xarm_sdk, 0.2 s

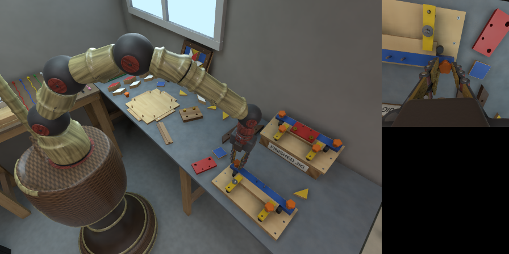R 507 -539 73, 1 0 -100, -10 100 0, 30. Base. Camera -9 -743 820, 51 48 -71, 68 -74 -1
arm.set_servo_cartesian([506.9, -538.8, 72.7, -179.8, 0.4, -174.3])
arm.set_gripper_position(194)
base.move(0.0, 0.0, 0.0)

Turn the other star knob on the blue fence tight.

arm.set_servo_cartesian([506.6, -538.4, 72.7, -179.9, 0.3, -174.7])
arm.set_gripper_position(251)
base.move(0.1, 0.0, 0.0)
